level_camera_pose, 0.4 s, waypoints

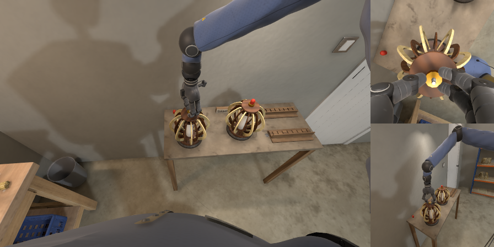R 23 605 542, 0 100 0, 47 0 -88, 20, tips 0 -22 175, 15 20 177, -15 21 177. Base. Head 8 53. Camera 865, 0 80 60, 100 0 0
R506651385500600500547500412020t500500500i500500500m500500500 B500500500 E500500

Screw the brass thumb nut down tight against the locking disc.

R506651385499600500497500400006t500518492i500488495m500487495
